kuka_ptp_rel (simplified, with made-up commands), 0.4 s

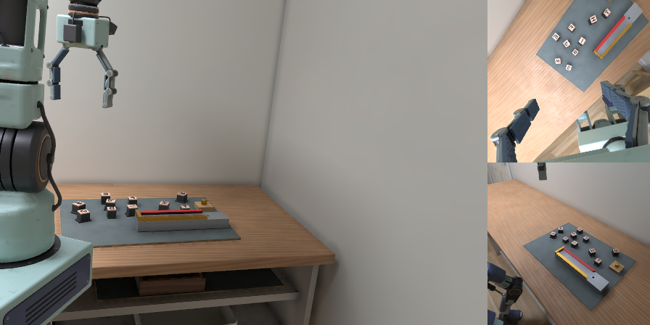R joints -20 4 -2 99 0 77 18, 418 125 308, 0 -1 -100, 0 -100 1, 120. Torso joints 346. Camera -541 -471 482, 95 20 -25, 23 -96 12

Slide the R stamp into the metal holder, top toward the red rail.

PTP_REL {A1 4.03, A2 7.72, A3 -2.47, A4 -2.55, A5 0.76, A6 -5.41, A7 -5.61}
GRIP(52.1)
